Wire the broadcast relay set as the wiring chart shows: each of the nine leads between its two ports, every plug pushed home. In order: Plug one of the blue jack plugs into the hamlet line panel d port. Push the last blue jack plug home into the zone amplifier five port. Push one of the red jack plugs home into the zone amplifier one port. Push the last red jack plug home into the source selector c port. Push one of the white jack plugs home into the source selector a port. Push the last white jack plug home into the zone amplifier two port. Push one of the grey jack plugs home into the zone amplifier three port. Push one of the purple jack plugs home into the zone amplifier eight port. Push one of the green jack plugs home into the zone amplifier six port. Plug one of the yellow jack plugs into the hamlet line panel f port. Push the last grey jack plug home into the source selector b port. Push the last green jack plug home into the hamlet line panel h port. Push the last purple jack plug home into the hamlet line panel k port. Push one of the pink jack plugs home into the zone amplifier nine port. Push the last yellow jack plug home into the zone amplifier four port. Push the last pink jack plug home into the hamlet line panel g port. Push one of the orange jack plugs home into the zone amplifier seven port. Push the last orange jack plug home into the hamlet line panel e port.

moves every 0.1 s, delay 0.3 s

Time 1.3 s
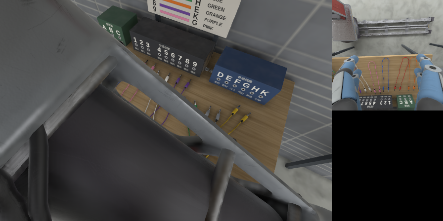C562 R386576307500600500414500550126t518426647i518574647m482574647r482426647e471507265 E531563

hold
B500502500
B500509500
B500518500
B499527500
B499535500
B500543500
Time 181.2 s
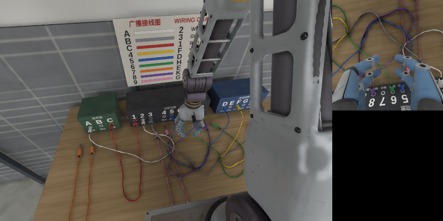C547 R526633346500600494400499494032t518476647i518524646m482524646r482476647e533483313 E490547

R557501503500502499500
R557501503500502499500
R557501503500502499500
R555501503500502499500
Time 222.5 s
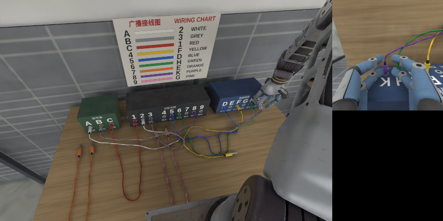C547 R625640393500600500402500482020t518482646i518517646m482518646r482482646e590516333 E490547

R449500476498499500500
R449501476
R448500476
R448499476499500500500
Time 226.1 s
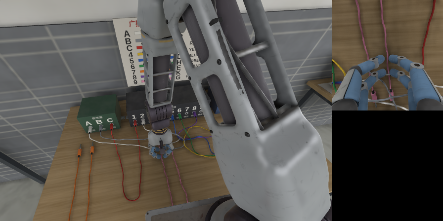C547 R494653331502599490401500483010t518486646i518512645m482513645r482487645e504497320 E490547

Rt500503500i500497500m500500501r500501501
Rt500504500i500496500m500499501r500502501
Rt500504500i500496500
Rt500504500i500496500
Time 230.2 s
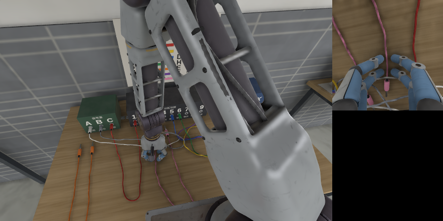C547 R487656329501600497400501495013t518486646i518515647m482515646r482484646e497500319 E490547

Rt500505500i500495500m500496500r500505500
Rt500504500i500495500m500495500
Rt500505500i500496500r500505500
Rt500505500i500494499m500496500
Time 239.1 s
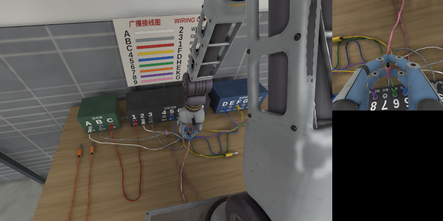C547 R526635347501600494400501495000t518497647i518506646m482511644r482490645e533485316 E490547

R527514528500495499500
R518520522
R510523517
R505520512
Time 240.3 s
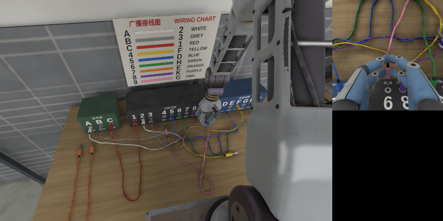C547 R549647370501600494402500481000t518497647i518506646m482511644r482490645e547499333 E490547

R502501501506499502500
hold
R500500502502500500500
R499500504
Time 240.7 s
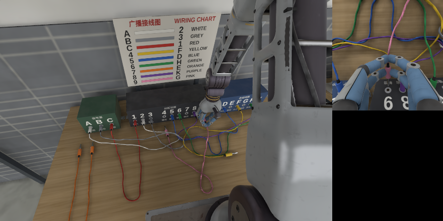C547 R549647370501600497402500481000t518497647i518506646m482511644r482490645e547498333 E490547

R499500506
R498500508
R498500509
R498499511
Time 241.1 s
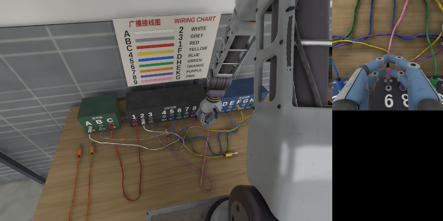C547 R549647371500600500402500481000t518497647i518506646m482511644r482490645e548498332 E490547

R498499514
R497499515
R497499519
R497499517
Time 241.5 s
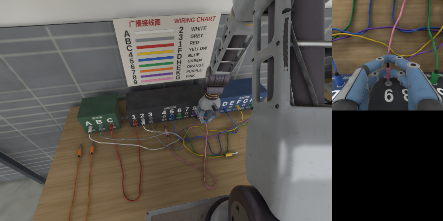C547 R548647375500600499402500481000t518497647i518506646m482511644r482490645e547499333 E490547

R497500517
R498500510
hold
R500501503
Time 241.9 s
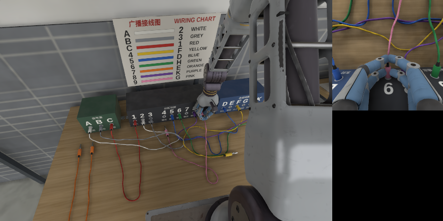C547 R547647380500600498402500481000t518497647i518506646m482511644r482490645e546501335 E490547

R501501499
R501501499
R500501499
hold
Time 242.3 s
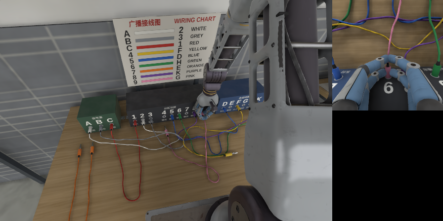C547 R547647380500600499402500481000t518497647i518506646m482511644r482490645e546501335 E490547

hold
Rt500528481i500461472m500467479r500535477
R500500499t500512491i500479487m500481491r500520490
Rt500492498i500502498m500499500r500500499
R500498498t500485500i500512501m500507503r500492502
R500489492t500485500i500514501m500508502r500492501
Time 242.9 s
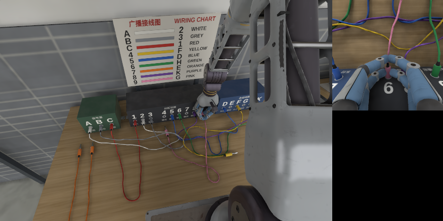C547 R548647380500600500402500481000t518497647i518506646m482511644r482490645e546501335 E490547

R498480483t500491501i500511502m500508502r500492502
R493475474499497500500m500503501r500497501
R486477468499493500500i500501500
R479485465498488499500m500499500r500501500
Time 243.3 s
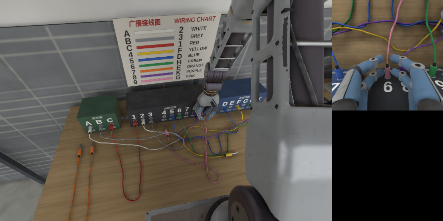C547 R547643378500600500402500481018t518482646i518516646m482517646r482483646e546499333 E490547

R474495465498484499500
R472500466497482499500
R471499466498482499500
R471500465498482499500
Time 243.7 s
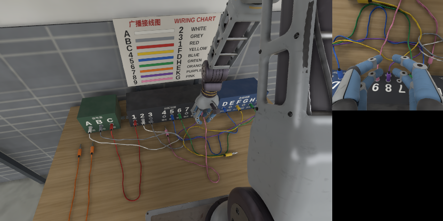C547 R541636364501600498405500468021t518481646i518518646m482519647r482481647e543489322 E490547

R471500465497482499500
R471501466497482499500
R471501466498482499500
R473505468498484499500
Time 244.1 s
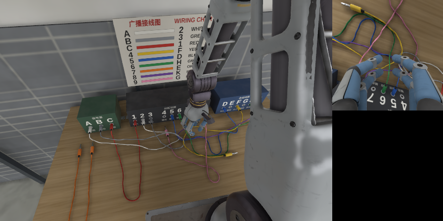C547 R529635349504600496417501444021t518481646i518518646m482519647r482481647e534485317 E490547

R476510471498487499500
R482516478498492500500
R488517485
R494512493
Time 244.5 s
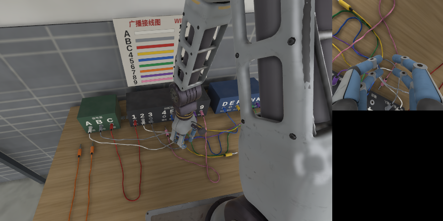C547 R517637335507600494433501425021t518481646i518518646m482519647r482481647e524484312 E490547

hold
hold
hold
R501508500500499502500t500503500i500498500m500497499r500503499
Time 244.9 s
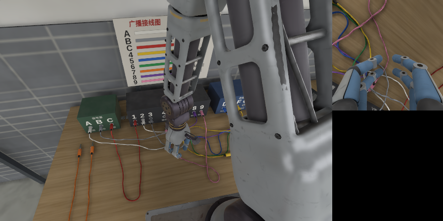C547 R512642329508599493437500422021t518481646i518518646m482519647r482481647e517487314 E490547

R501516499500498503500t500504499i500493498m500492497r500508497
R502521499500497503500t500501500i500499500m500498500r500502500
R502522499501497504500t500502499i500497499m500497499r500503499
R502521500502497503500t500507498i500490497m500491497r500509497
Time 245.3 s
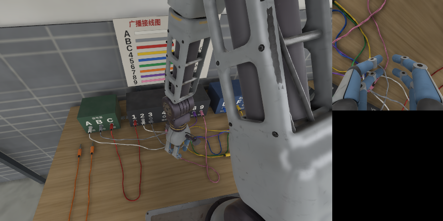C547 R512645329506600493438498422019t518483646i518517646m482518647r482483647e517488316 E490547

R502517499502498501500t500501500i500499500m500499500r500501500
R501514499t500498501i500503501m500503501r500497501
R500512500
R500507500
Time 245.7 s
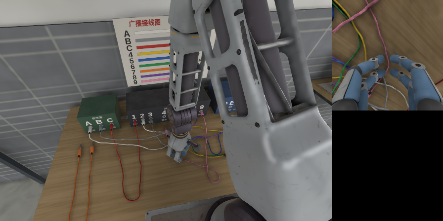C547 R513653329502600495441497419007t518488645i518511645m482511644r482490644e515495324 E490547

Rt500499501i500500501m500502502r500497502
Rt500502501i500497501m500499502r500500502
hold
Rt500503501i500496500m500498502r500501502
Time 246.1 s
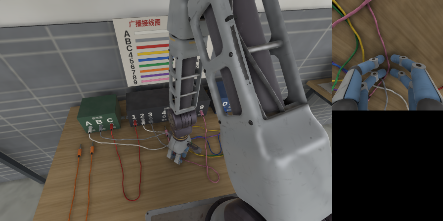C547 R513656329502600496441498419013t518486645i518515646m482513645r482489644e514499327 E490547

Rt500504500i500494500m500497501r500502501
R499506500t500505500
R499506500499500500500t500505500i500495500m500496501r500503501
Rt500505500i500494500
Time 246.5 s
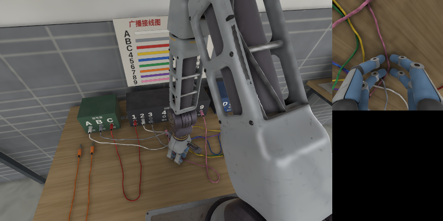C547 R513656329502600496442498419009t518488647i518512647m482513646r482489645e514499327 E490547

Rt500504500r500503501
Rm500495500r500504501
R498506498t500504499i500496499
R493504494499502500500t500506499i500493499r500504500
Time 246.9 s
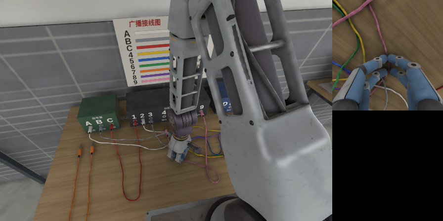C547 R513656329501600496442498419000t518493647i518507647m482512647r482491646e515498327 E490547

R487501490500505500500m500495500r500504500
R485500488500509499500m500496500r500504500
R485501488500511499500t500506499m500495500r500505500
R485501489500513500500m500494499
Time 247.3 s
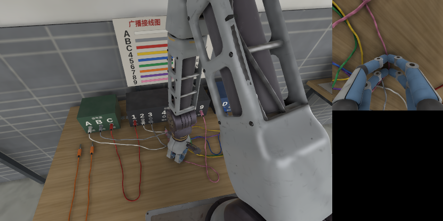C547 R512656328501600496440498420000t518494648i518505648m482508646r482494646e514498327 E490547

R485501489500513500500m500493499
R486502490500513500500t500511495i500486494m500490495r500510495
R486502489500513499500t500523487i500469481m500473484r500528483
R486502489499513499500t500532478i500456466m500460469r500541468
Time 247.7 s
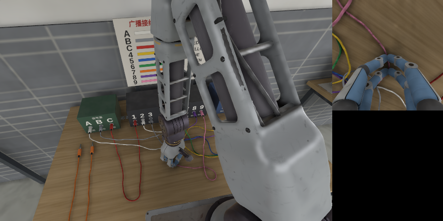C547 R506655323502600497428499431000t518494649i518506649m482507648r482495648e507498323 E490547

R486502489499513500500t500535475i500453461m500457465r500545464
R486501490500513500500r500544464
R486501489500513500500
R485501487500513499500
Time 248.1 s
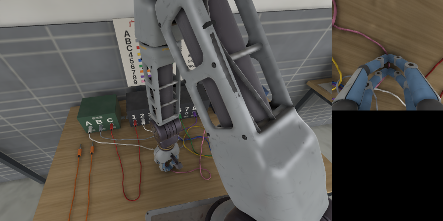C547 R500655319502600497416500446000t518496648i518505649m482505647r482496647e501498319 E490547

R485501486500513499500
R484501485500513499500
R484501484500513499500
R483501483500513499500
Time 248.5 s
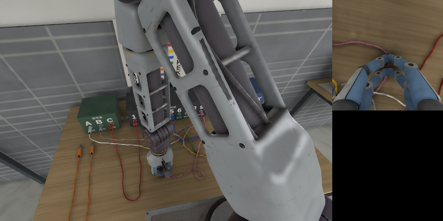C547 R494655314503600497407501462000t518497648i518505648m482505647r482496647e495498315 E490547

R483501483500513500500
R483501483501513501500
R483501483501514502500
R483501483501514502500
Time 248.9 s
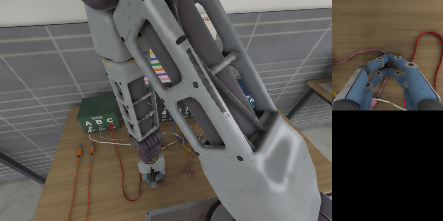C547 R487655307504600497402503481000t518497648i518505648m482505647r482496647e488498308 E490547

R484501484501513501500
R485501485500511501500
R488501488500509501500
R493501493
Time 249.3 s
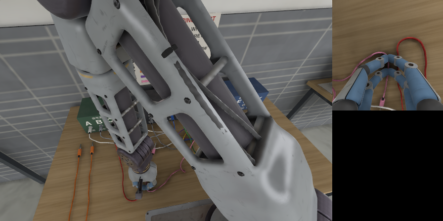C547 R480655300502600498400502500000t518497648i518505648m482505647r482496647e482498300 E490547

R497501497500502500500
hold
hold
Rt500533476i500454462m500458466r500543465
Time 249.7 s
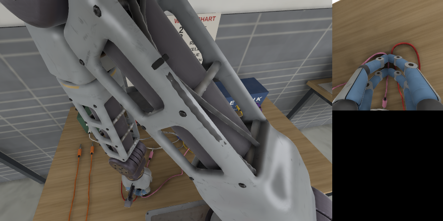C547 R476655296501600498401501510000t518497648i518505648m482505647r482496647e478498295 E490547

R500500500t500524484i500464474m500467477r500533476
R500498500t500504495i500489491m500490493r500509493
R500496501t500489499i500508498m500508499r500490499
R503487505501500500500t500487500i500511499m500510500r500488500
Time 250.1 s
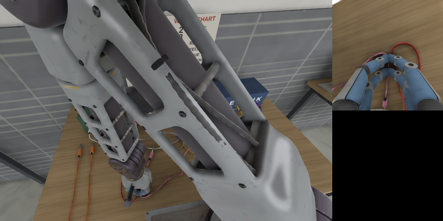C547 R476655296501600498401501511000t518497648i518505648m482505647r482496647e478498295 E490547

R506478509t500498501i500502501m500501501r500498501
R511478515500503500500t500501500i500501501m500501501r500499501
R514483521499507500500t500500499i500502500m500502500r500498500
R517486526499509500500t500493500i500507500m500507500r500493500
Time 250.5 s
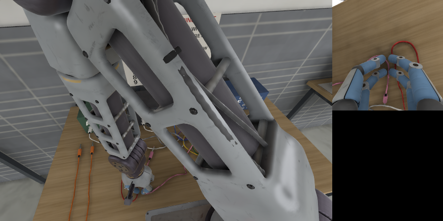C547 R477651297501600499401501511010t518486647i518512646m482512646r482488646e481495294 E490547

R524488531498512500500t500490500i500511500m500511500r500489500
R534491537498516500500t500490500i500511500m500511500r500489500
R540493538499518501500
R541494537499518501500
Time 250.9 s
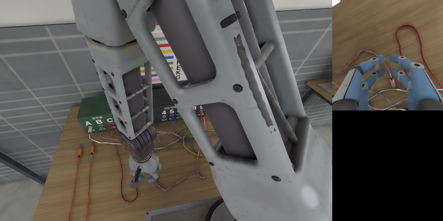C547 R483644306501600499402501521014t518485647i518515647m482515647r482485647e493488297 E490547

R542495534499518500500
R543496531498518499500
R544497525499518500500
R545498522500518500500
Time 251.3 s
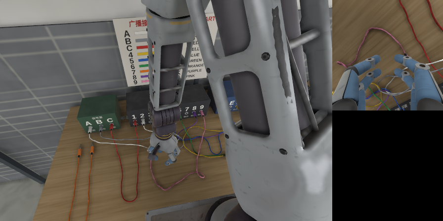C547 R499641323498600496411501546031t518477646i518524647m482524647r482476647e509485307 E490547

R546498516501518499500
R547500512501518499500
R548501507500518499500
R549502504500518499500
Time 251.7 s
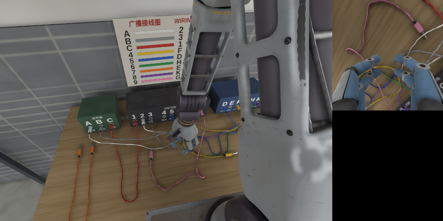C547 R518639333497600495427501568032t518477646i518524647m482524647r482476647e525485314 E490547

R550503501501518499500
R550505498501518498500
R550507494500518498500
R549508491500518498500
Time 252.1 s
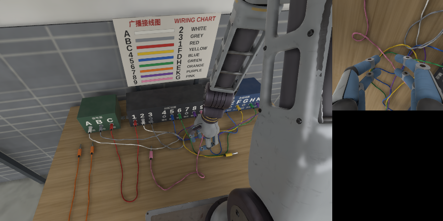C547 R539640336496600496447501585032t518477646i518524647m482524647r482476647e540485316 E490547

R541507491500515499500
R530506493500511499500
R517504495500506499500
hold
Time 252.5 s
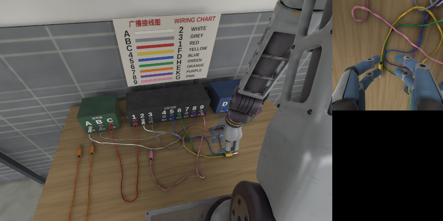C547 R560642334497600497472501596032t518477646i518524647m482524647r482476647e556486317 E490547

hold
hold
R511504500i500498500m500499500r500501500
R522508501500500499500t500504500i500495500m500496500r500505500
